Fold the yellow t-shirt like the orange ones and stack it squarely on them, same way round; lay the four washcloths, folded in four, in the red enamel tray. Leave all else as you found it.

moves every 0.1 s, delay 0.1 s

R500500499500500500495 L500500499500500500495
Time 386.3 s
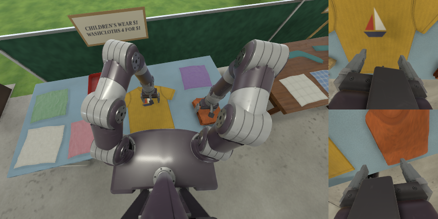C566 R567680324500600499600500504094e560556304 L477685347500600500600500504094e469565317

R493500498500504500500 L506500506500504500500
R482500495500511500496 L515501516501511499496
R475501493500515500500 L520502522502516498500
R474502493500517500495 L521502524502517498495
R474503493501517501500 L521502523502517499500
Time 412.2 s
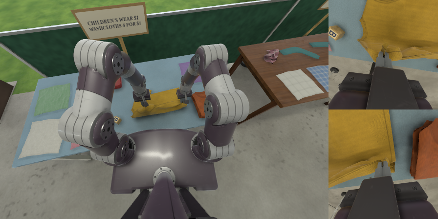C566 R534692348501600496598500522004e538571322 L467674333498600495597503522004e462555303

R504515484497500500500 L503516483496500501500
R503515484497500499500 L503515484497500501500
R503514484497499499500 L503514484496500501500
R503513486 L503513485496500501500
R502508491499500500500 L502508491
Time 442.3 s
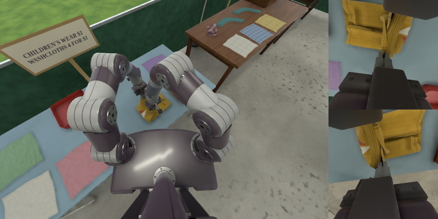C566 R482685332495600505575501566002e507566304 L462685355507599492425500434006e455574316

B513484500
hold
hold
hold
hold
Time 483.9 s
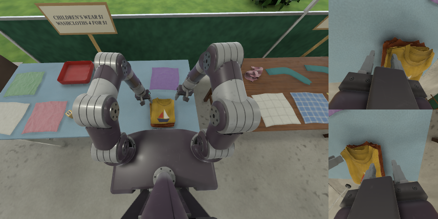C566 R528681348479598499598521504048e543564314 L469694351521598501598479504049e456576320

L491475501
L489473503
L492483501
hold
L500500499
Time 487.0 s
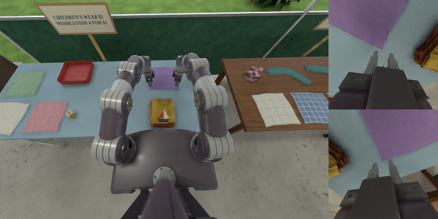C566 R528696393498600499523501597032e537599337 L471696393502600499523499403030e463602335

R500516508501488499500e499515503 L502516508501514502500e503522505
R500518505501492499500e499507504 L502518506501511501500e502520504
R499521503501495500500e498504504 L501521504501508500500e501523503
R499523501500497500500 L501522502501506500500
R499515500e501528493 L501514501e500514500
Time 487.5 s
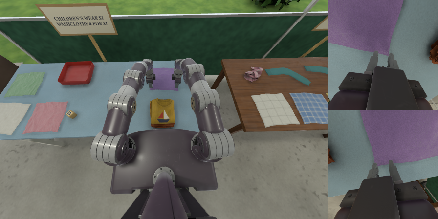C566 R527707397500600500505500600032e536609341 L472707398500600499499499400030e464616338

hold
R500498498501500500500 L500500499
hold
hold
R500504497 L501503499
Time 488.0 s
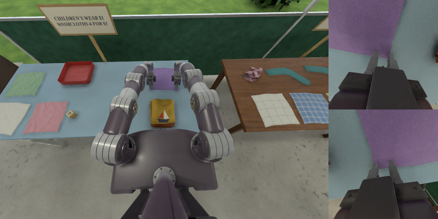C566 R527711397500600500503500600032e536615340 L472711398500600500497500400030e464620338

R501508495 L503507499
R501508495 L503508499
R501507496 L502506499
R500506497 L500504499
R500505498 L500504498
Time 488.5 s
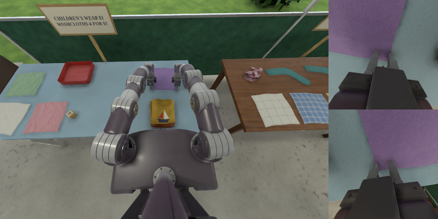C566 R528714395500600500504500600032e536617339 L473714398500600500497500400030e465624337

R500503499 L500504498
R500502499
R500502499500500500497 L500502498
hold
hold
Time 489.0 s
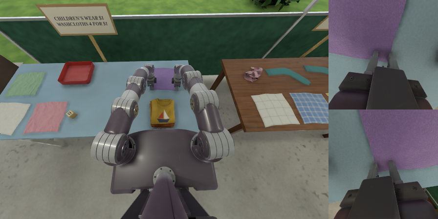C566 R528715395500600500504500600030e536618339 L473715398500600500497500400030e465625337

hold
hold
R500501500500500500495 L500502499500500500494
R500501500500500500490 L500502499500500500490
R500501501
R500501501501500500497 L500502499500500500496
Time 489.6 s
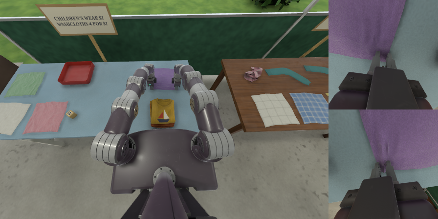C566 R528715396500600500504500600020e536619339 L473715398500600500497500400021e465625337

hold
R500501500500500500496 L499501499500500500496
R500501501
R500501501500500500494 L500502499500500500493
R501501501500500500494 L500501499500500500493
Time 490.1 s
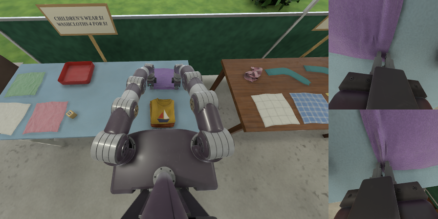C566 R528715396500600500503500600013e536619340 L473715398500600500497500400013e465625337

R501501501500500500495 L500501499500500500495
R500501501
hold
hold
L500496497
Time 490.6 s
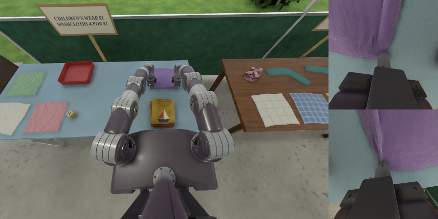C566 R528715397500600500503500600002e536620340 L473715398500600500497500400000e465625337

L500492495500500500516
L500492495
L500495496500500500522
L499497497
hold
